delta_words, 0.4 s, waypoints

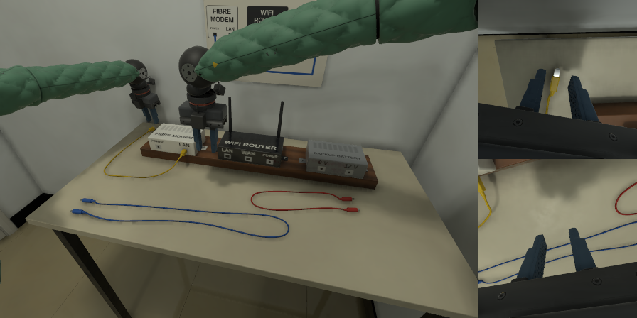R -88 348 537, 0 100 0, 98 0 -22, 32. L -372 453 913, 6 99 13, 89 0 -45, 32. Camera 500, 0 59 81, 100 0 0

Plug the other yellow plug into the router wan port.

R right 0 L right 2 down 33 away 7 ccw 1
